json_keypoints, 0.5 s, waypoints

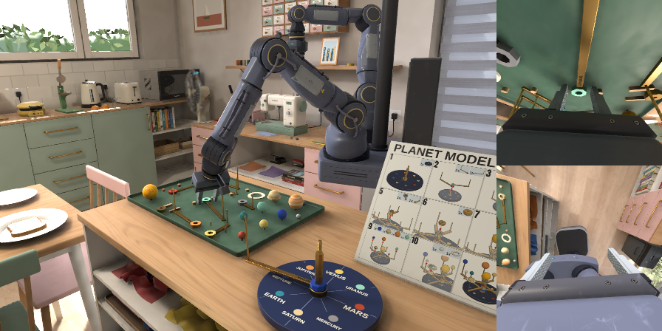R 354 -131 1247, 0 0 -100, 0 -100 0, 110. L 436 481 861, 41 -32 -85, 62 79 0, 44. Base. Camera -215 1416 1317, 45 -85 -29, -89 -46 -3
{"right": {"points": [353.8, -130.9, 1367.3, 353.5, -66.0, 1247.2, 353.5, -196.0, 1247.3]}, "left": {"points": [387.0, 519.5, 963.8, 456.1, 506.2, 861.5, 416.8, 455.8, 861.4]}, "base": [0.0, 0.0, 0.000]}

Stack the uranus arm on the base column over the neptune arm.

{"right": {"points": [353.9, -130.9, 1367.2, 353.7, -65.8, 1247.3, 353.7, -195.8, 1247.2]}, "left": {"points": [387.8, 519.8, 964.6, 443.4, 489.2, 862.3, 431.1, 473.5, 862.3]}, "base": [-0.1, -0.1, 0.000]}
